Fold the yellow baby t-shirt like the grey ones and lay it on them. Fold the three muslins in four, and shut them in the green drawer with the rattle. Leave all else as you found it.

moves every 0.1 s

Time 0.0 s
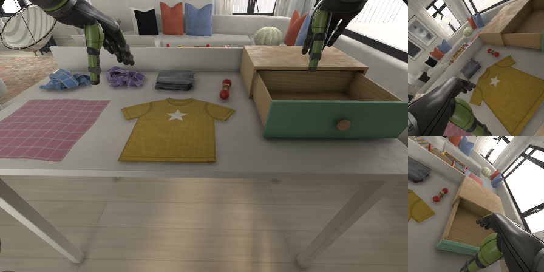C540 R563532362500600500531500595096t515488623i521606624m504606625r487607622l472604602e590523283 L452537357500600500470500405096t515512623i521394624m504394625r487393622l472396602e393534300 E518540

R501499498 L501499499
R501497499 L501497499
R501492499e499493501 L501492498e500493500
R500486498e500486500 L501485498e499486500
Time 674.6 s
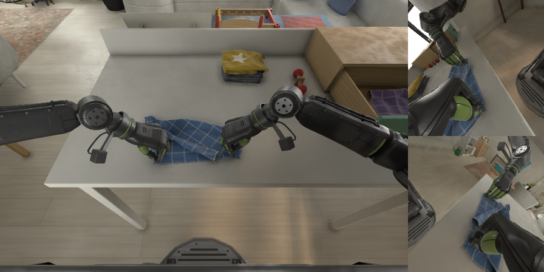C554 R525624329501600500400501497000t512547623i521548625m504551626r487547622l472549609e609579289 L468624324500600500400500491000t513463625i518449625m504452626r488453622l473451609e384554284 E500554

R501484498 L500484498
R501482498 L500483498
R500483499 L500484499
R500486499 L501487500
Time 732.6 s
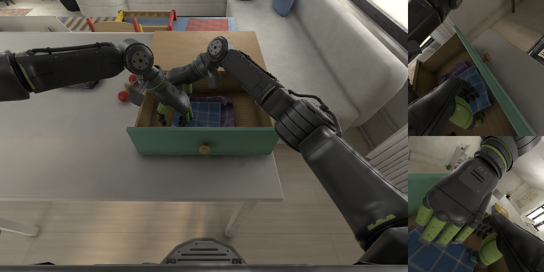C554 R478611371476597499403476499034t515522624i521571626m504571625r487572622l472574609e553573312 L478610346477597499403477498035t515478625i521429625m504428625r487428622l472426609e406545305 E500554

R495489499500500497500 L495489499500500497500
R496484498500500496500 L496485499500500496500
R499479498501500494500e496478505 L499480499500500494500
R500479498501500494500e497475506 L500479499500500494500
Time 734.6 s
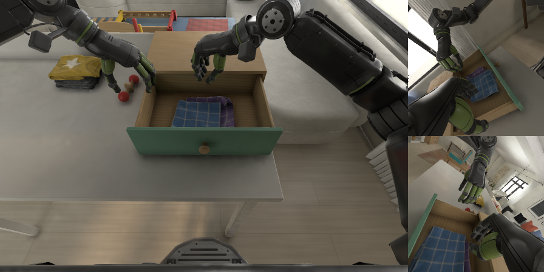C554 R505579358483598510412481544009t515535624i521558625m504559625r487559622l472561609e593561307 L454579350500600500400500492064t515493624i521414625m504413625r487414622l473411609e389539290 E500554

R527498476500516501500 L469498508500497499500
R525498476500517501500 L470499509500497500500
R522500475500517501500 L471500509500497500500
R521501473500517501500 L471501509500496501500
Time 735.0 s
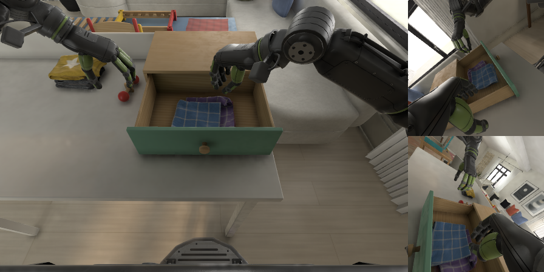C554 R514578349484598514424479562009t515535624i521558625m504559625r487559622l472561609e606561299 L443578354501600500401501488064t515493624i521414625m504413625r487414622l473411609e386540287 E500554

R520503471500517501500 L470503510500496501500
R519504470500517501500 L470504510500497500500
R517505470500516500500 L469506511500497500500
R515507470500516500500e511499489 L470507512500496501500e502500503
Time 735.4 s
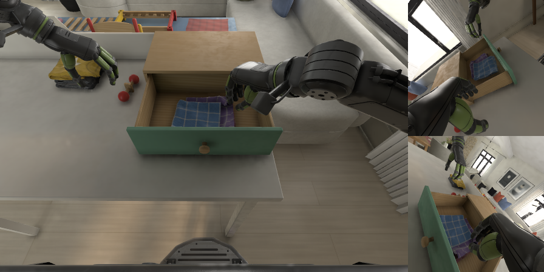C554 R523581335488597519445477580009t515535624i521558625m504559625r487559622l472561609e614561291 L427581360501600500402501482064t515493624i521414625m504413625r487414622l473411609e386542287 E500554

R512507474500513501500 L476506510
R508506481500510501500 L483505507501498500500
R504503490 L492503503
R501500496
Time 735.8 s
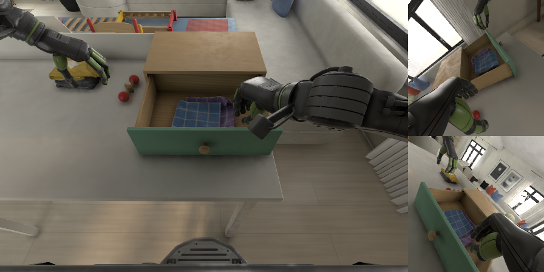C554 R526583329489597521455477586009t515535624i521558625m504559625r487559622l472561609e616562289 L421584363501600500402501479064t515493624i521414625m504413625r487414622l473411609e386543287 E500554

L501499499500500501500
hold
R501499499 B500501499
B499506493
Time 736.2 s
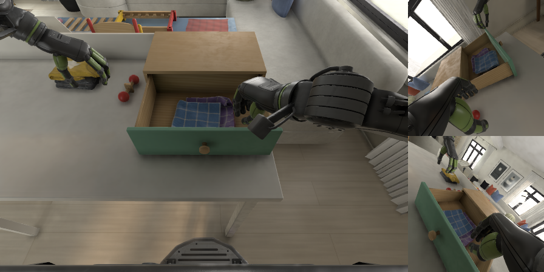C554 R526583329489597520455477586009t515535624i521558625m504559625r487559622l472561609e616562289 L421584362500600500402500479064t515493624i521414625m504413625r487414622l473411609e386542287 E500554

B497517482
B495530469
B494541458
B493549450
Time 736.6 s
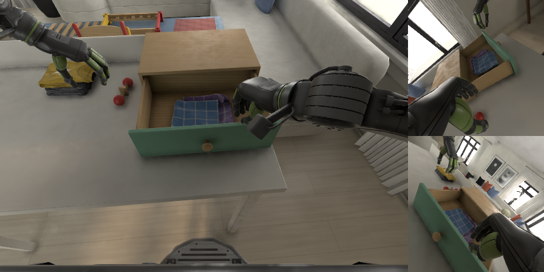C554 R525583329489597520455477586009t515535624i521558625m504559625r487559622l472561609e616562292 L420583362500600500402500479064t515493624i521414625m504413625r487414622l473411609e386543286 E500554

B493554445
B493556442
B493556442
B493552445
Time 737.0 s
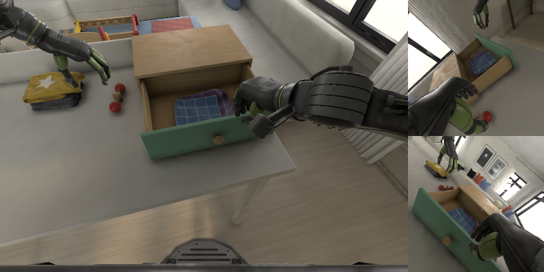C554 R526583329489597520455477586009t515535624i521558625m504559625r487559622l472561609e617562289 L421584363500600500402500479064t515493624i521414625m504413625r487414622l473411609e387542288 E500554

B494545452
B495536461
B496526473
B498514485
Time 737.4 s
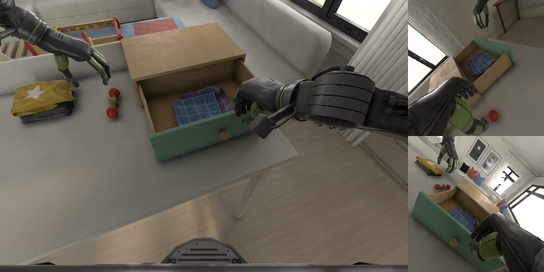C554 R527583329490597520455477586009t515535624i521558625m504559625r487559622l472561609e619562289 L422584363500600500402500479064t515493624i521414625m504413625r487414622l473411609e388542288 E500554

hold
hold
hold
hold
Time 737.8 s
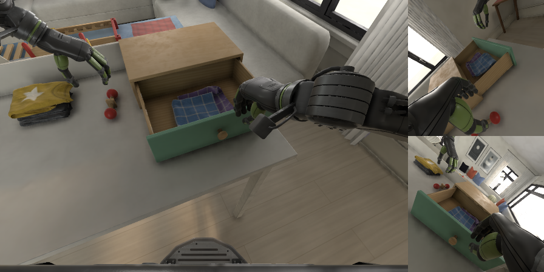C554 R526584329489597520455477586009t515535624i521558625m504559625r487559622l472561609e616562288 L421584363500600500402500479064t515493624i521414625m504413625r487414622l473411609e386542287 E500554

hold
hold
hold
hold
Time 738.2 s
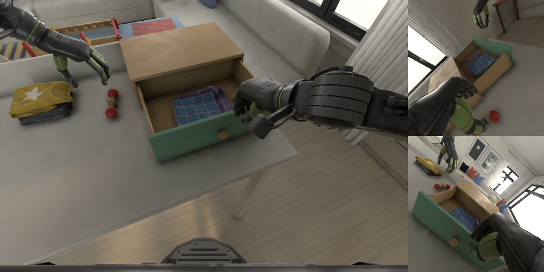C554 R526583329489597520455477586009t515535624i521558625m504559625r487559622l472561609e617562289 L421584362500600500402500479064t515493624i521414625m504413625r487414622l473411609e386542287 E500554

hold
L500506501
L499514503
L498524506
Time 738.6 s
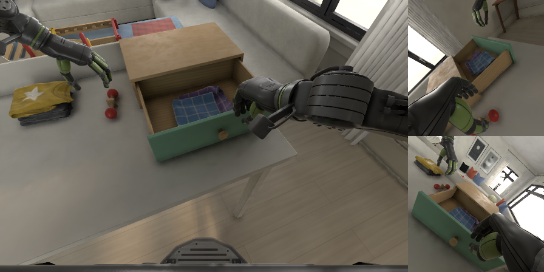C554 R526583329489597520455477586009t515535624i521558625m504559625r487559622l472561609e616562289 L421587363500600500402500479064t515493624i521414625m504413625r487414622l473411609e387544288 E500554

L498530507
L498534507
L499533506
L500533503e506512507
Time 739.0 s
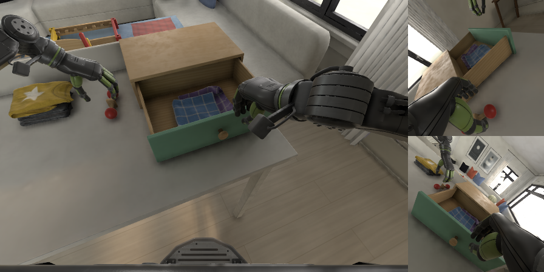C554 R526583329489597520455477586009t515535624i521558625m504559625r487559622l472561609e616562289 L420603367500600500402500479064t515493624i521414625m504413625r487414622l473411609e389550291 E500554

L500534502
L500534501
L500533500
L500527500
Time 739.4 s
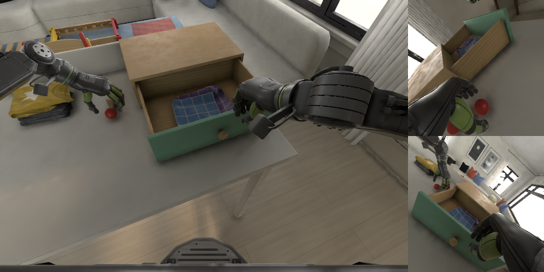C554 R526583329489597520455477586009t515535624i521558625m504559625r487559622l472561609e616562289 L420617368500600500402500479064t515493624i521414625m504413625r487414622l473411609e391556293 E500554

L501519500
L501509499
hold
hold
hold
